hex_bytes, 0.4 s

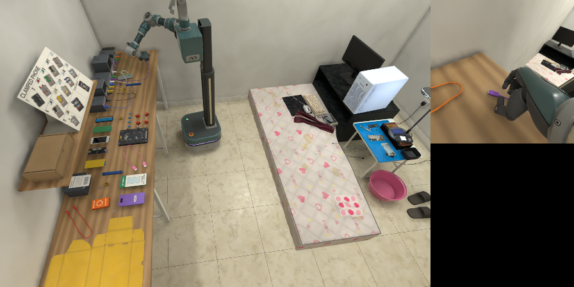R -675 1272 1954, -15 91 38, 85 -7 53, 10, tips 18 29 106, 18 64 107, 6 44 74, -10 40 66, -22 40 59. Base. Camera 1305, -1 80 60, 100 1 0

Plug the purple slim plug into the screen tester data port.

7FF85099184E80E74BE50800800800800800800800800800800800800800800800800800800
